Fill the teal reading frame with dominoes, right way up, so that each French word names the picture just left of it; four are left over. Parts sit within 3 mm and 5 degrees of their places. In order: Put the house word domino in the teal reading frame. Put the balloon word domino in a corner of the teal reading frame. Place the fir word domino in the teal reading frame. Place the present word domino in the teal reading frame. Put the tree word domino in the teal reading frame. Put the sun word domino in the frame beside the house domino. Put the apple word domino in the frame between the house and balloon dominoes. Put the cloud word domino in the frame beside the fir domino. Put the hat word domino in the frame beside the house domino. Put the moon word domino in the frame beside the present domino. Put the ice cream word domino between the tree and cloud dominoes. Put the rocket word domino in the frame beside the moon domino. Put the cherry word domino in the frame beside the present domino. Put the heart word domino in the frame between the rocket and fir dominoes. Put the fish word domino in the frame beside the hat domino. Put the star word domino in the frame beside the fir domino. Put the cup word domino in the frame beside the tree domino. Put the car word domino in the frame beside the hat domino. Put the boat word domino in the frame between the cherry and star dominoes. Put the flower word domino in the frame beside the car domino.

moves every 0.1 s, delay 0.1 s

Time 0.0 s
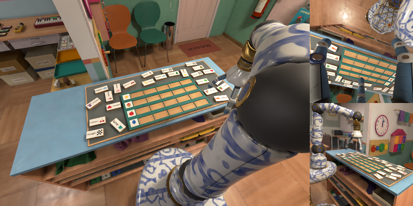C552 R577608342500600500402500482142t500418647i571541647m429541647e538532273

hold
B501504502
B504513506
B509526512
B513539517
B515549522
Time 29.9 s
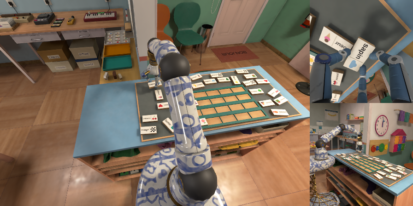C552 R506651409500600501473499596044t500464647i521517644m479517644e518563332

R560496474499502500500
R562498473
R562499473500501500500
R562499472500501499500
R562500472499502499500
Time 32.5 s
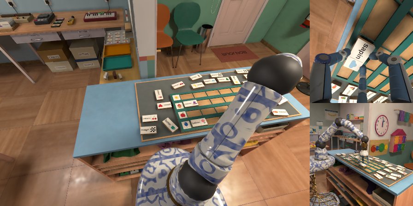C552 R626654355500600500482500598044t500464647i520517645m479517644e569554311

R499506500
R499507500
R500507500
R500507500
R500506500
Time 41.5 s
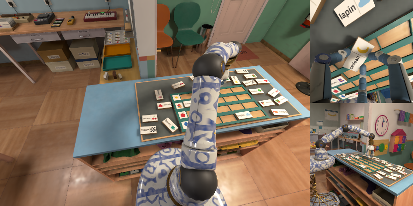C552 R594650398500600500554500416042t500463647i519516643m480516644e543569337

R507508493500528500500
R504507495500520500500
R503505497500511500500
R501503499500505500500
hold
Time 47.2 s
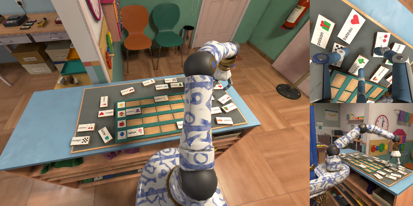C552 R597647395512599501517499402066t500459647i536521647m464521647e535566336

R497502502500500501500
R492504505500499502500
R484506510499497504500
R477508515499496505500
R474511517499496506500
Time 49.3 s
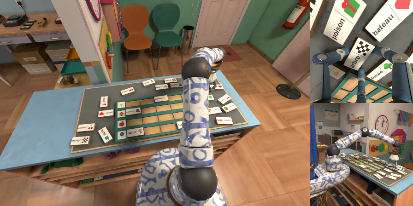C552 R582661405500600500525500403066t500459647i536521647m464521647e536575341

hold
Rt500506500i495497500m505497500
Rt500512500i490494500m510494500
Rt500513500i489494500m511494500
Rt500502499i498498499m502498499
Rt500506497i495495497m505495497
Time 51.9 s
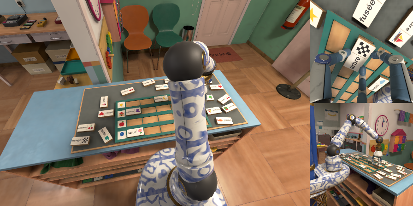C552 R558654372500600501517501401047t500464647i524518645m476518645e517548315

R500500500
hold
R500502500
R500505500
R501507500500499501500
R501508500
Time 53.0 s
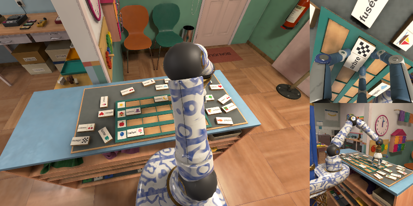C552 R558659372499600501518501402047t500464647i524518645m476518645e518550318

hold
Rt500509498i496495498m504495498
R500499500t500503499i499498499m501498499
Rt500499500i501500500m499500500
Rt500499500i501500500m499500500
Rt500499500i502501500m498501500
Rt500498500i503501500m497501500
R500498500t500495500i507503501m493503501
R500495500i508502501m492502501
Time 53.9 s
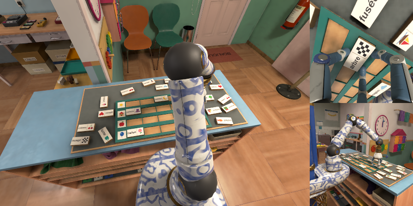C552 R558659372499600501518501402054t500461647i526519645m474519645e518550318

R501490500t500499500i507501501m493501501
R502487498i505500501m495500501
R507485494500501500500
R515486488500503500500
R527489480500505500500
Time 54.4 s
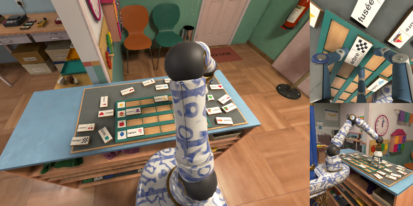C552 R560653371499600501517501401065t500459647i535521646m465521646e519547314

R537492473500506500500
R543496467499507500500
R546500465499507499500
R546504465499507499500
R544507466499507500500
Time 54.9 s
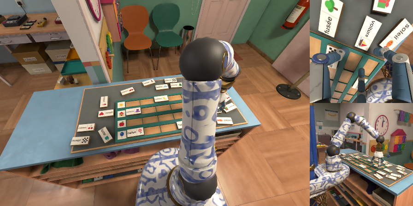C552 R581650355500600501505501400065t500459647i535521646m465521646e529544311

R538509470499506500500
R531509477500505499500
R520508485500504499500
R510506492
R503503497
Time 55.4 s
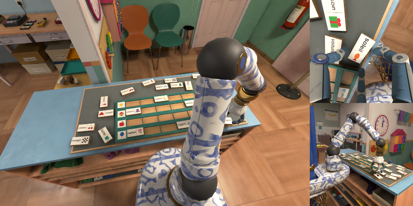C552 R597655342499600500496500400065t500459647i535521646m465521646e537546314

hold
hold
hold
R500504501
R500508501500499500500
R501510500
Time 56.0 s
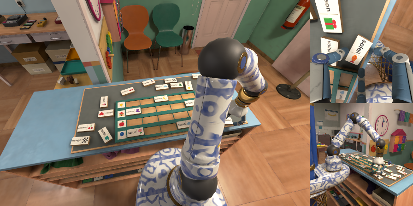C552 R597656342500600500496500400065t500459647i535521646m465520646e537547315

R500510500
R500509500
R500506500
R500503500
hold
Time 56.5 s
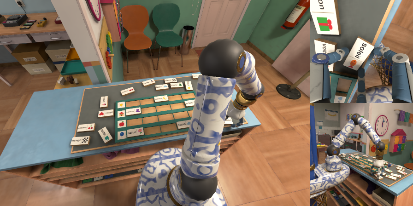C552 R597661342500600500497500400065t500459647i535521646m465520646e539548317

hold
hold
Rt500506500i496497500m504497500
Rt500512500i491494500m509494500
Rt500513500i490494500m510494500
Rt500502499i499499499m501499499
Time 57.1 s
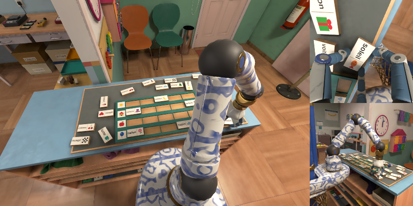C552 R597661342500600500497500400055t500464648i530519647m470519647e539548317

Rt500506497i496495498m504495498
Rt500510496i491492496m509492496
Rt500513496i489491496m511491496
Rt500514496i489491496m511490496
R500498500i492490497m507491497
R500495500i495490497
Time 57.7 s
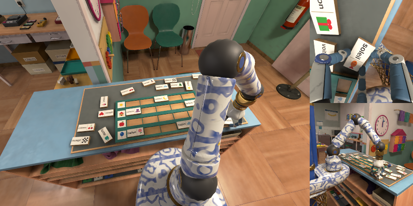C552 R597661342500600500497500400048t500464647i525517645m475517645e538548317

R500490500m505490497
R500485500
R495482501500496500500i492492497m509492497
R487481503500491500500
R477483506500483500500
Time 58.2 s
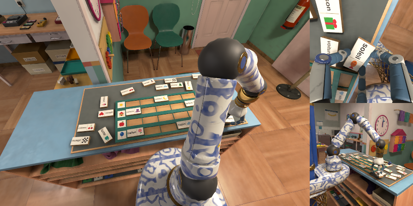C552 R596654342500600500501500400048t500464647i524517645m476517645e535544311

R465487510500474500500
R456493512500468500500m505491497
R451497513500464500500
R449499514500463500500
R449500514500462500500
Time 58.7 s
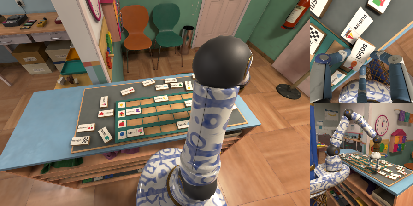C552 R575650348500600501552500415046t500464647i523517645m478517645e529538299

R449500513499462501500m506492497
R449499514499463501500
R449499514500463501500
R449500514501463501500
R449500513500463501500
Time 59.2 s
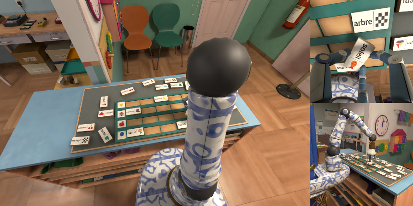C552 R548650356501600500595499468046t500464647i523517645m478517645e525537295

R449500514500463500500
R449500514500462500500
R449500513500462501500
R449500513500463501500
R449500514500463501500
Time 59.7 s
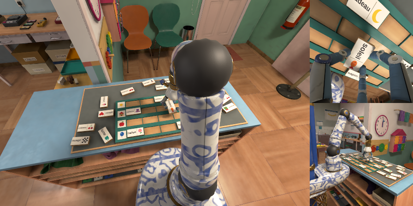C552 R518650364501600500590499543046t500464647i523517645m478517645e518539298

R450500514500463501500
R450500513500463501500
R449500514500462501500
R449500514500462501500
R450502514500463501500
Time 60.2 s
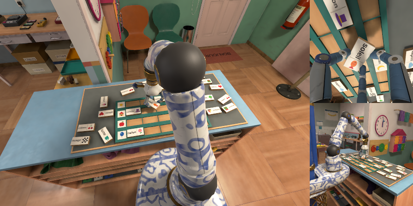C552 R493650371501600499547500588046t500464647i523517645m478517645e510544305

R450505513500464501500
R454507512501466501500
R462508511501471501500e483516513
R473506507500480501500
R484505504500489501500
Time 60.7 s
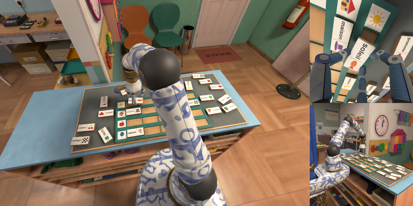C552 R469653377501600499487501599046t500464647i523517645m478517645e501553313

R494503502501495501500
hold
R500500500
hold
hold
R501503500
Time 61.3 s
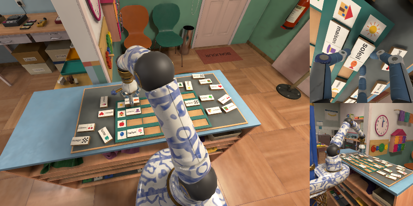C552 R467654378500600500482500598046t500464647i523517645m478517645e500554314

R501506501501500499500
R501508501
R500507501
R500507500
R500506500
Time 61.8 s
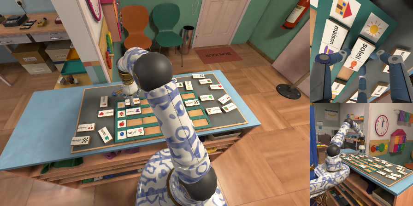C552 R467657378501600501482499598046t500464647i523517645m478517645e499555315

hold
R501501500
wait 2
R500500500t500507499i497496499m503496499
Rt500499500i500499500m500499500
R500499500i501500500m499500500
Rt500499500i502501500m498501500
Rt500499500i502501500m498501500
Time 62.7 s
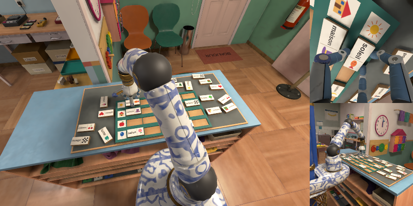C552 R467658378501600501482499598049t500462647i524518645m477518645e499555315

Rt500498500i503501500m497501500
R500497500t500495500i508503501m491503501
R500494500i509502501m491502501
R500489501t500499500m492501501
R499485503500499500500
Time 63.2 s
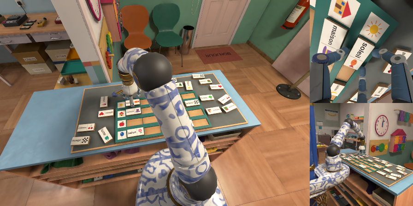C552 R467657378501600501482499598063t500457647i532521646m468521646e500554315

R495485511500497500500i502500500
R490487520499494500500i502500500
R484495534499489500500m499500500
R480503544500486501500
R479508545500487501500
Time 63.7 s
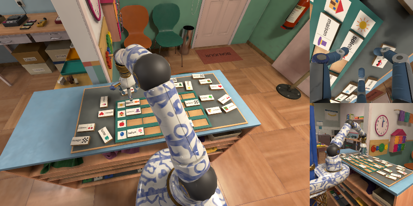C552 R462651390501600500470500596066t500458647i535521646m465520646e497564324

R482510539500488501500
R488509526500492501500
R494507514500496501500
R497503505501498501500
hold
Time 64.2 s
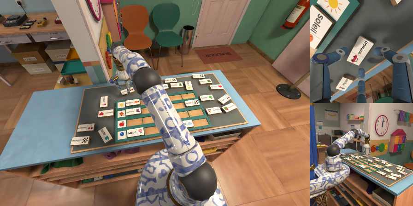C552 R455655404500600499456501590066t500458647i535521646m465520646e494581334

hold
hold
R500504500
R500508500
R500510500
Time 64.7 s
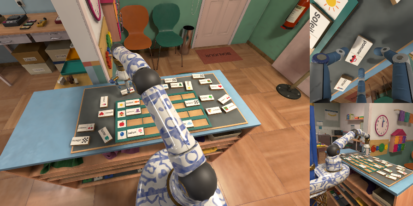C552 R455656404500600500456500590066t500458647i535521646m465520646e494581334

R500509500
R500508500
R500506500
R501503500
R501501500
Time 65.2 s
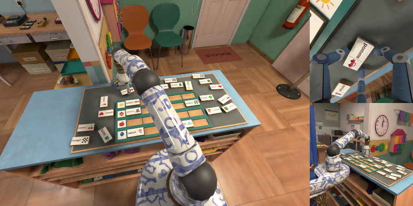C552 R455661404500600500456500590066t500458647i535521646m465520646e494582334

hold
hold
Rt500506499i496497500m505497500
Rt500512499i491494500m509494500
Rt500512500i490494500m510494500
Rt500501500i496498500m500499500
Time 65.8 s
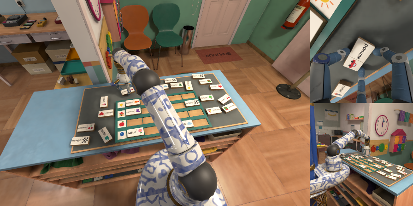C552 R455661404500600500456500590056t500464647i531519647m470518647e494582334

Rt500504498i497497498m504496498
Rt500509497i493493497m508492496
Rt500513496i490491496m512491495
Rm510492496
Rt500515496i492491497m509491497
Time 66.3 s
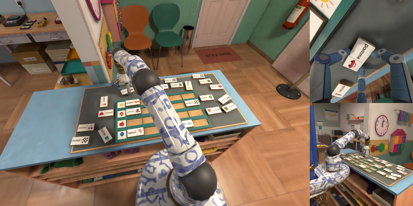C552 R455661404500600500456500590049t500464647i525517645m475517645e494582334

Rt500514496i496491498m504491498
R500498500i497491498m503490498
R500494500
R500489500i498490498m502489498
R500485499i492493497m508492497
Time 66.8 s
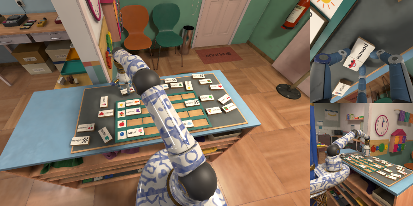C552 R455659404500600500456500590047t500464647i524516645m477516645e494581334

R502482495500501500500
R504481487500502500500
R508483475500503500500
R511487462500505500500
R514491452499507500500
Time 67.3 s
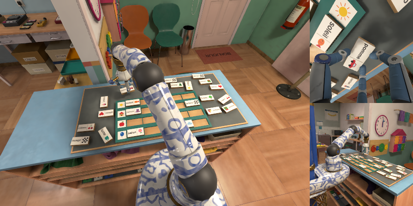C552 R458650394499600501460499592045t500464647i522517645m479517645e497566325

R516496447499507499500
R517499445499507499500i495492497m505492497
R517500445499508499500
R517501445499508500500
R517504446499508500500
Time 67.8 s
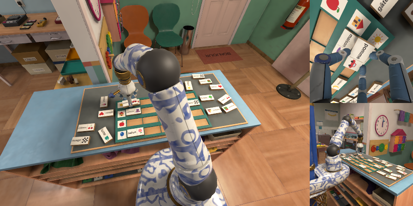C552 R467650366499600501473499596045t500464647i522517645m479517645e505546305

R515506450499507499500
R513508458499506499500
R509508470499504499500
R505506483499502500500
R502503493499501500500i496492497m505491497
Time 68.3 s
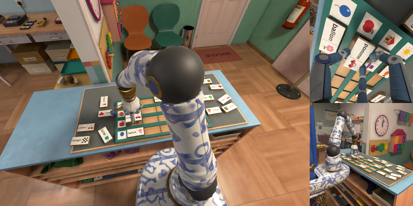C552 R473654346500600501482499598045t500464647i522517645m479517645e510540295

R501501498
hold
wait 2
R500503500
R500506500501500499500i497491498m505490497
R500508501
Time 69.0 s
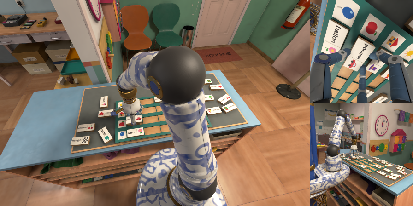C552 R473655346500600500483500598045t500464647i522517644m479517645e509540295

R500508500
R501507500
R500506500
hold
R500501500
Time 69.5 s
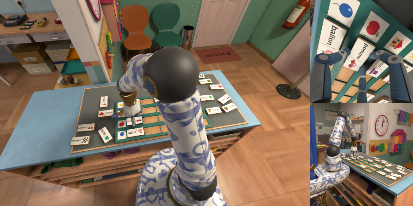C552 R473659346501600501483499598045t500464647i522516644m479517645e507541296

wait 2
Rt500507498i498496499m502495499
R500499500t500501500i499500500m501500500
Rt500499500i501500500m499500500
Rt500499500i502501500m498501500
Rt500498500i503501500
Rt500498500i503501500m497501500
R500497500t500495500i508503501m491503501
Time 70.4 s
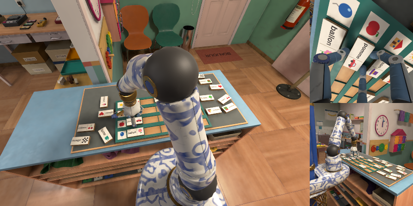C552 R473658346501600501483499598050t500460647i524518645m477518645e508541296

R500494500t500497499i509502501m490503501
R500491500t500500499i508502501m491502501
R498488499t500502500i505501501
R490486496m497500501
R479486491500501500500i502500501
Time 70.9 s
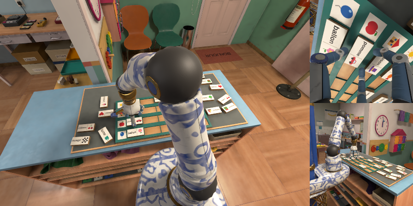C552 R472654346501600501483499598065t500459646i534520646m466521646e509540294

R464489485500502500500
R451492480500502500500
R443496477499502500500
R440499476499503500500
R439501475499503501500
